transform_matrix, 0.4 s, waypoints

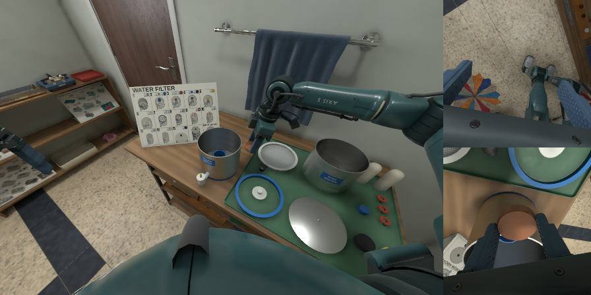R 484 -177 191, 6 20 -98, -97 23 -1, 48. L 351 398 304, 1 1 -100, 18 -98 0, 110. Base. Head -8 45. Camera 110 -12 563, 70 -10 -70, -14 -99 0
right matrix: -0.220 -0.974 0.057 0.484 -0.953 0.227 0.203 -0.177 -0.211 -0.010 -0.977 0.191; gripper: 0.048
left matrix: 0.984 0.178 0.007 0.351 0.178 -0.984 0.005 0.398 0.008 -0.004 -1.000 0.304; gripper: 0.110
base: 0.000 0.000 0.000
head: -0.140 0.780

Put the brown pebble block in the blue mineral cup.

right matrix: 0.015 -1.000 0.010 0.537 -0.978 -0.012 0.207 -0.093 -0.207 -0.013 -0.978 0.161; gripper: 0.039
left matrix: 0.987 0.163 0.005 0.351 0.163 -0.987 -0.001 0.399 0.005 0.002 -1.000 0.304
head: -0.139 0.780
